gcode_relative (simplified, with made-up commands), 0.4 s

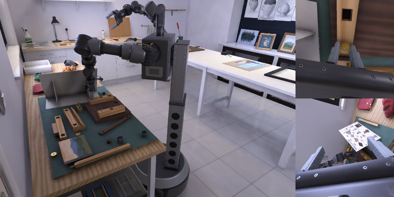R 550 -283 591, 60 62 -50, -1 -63 -78, 110. L 522 184 93, 0 0 -100, -57 82 0, 25. Base. Camera -204 1394 736, 21 -88 -43, -97 -24 1

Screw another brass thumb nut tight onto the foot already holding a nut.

T2 G91 G1 X0.0 Y-0.7 Z0.9 A0.0 B0.0 C-0.4 S40.2
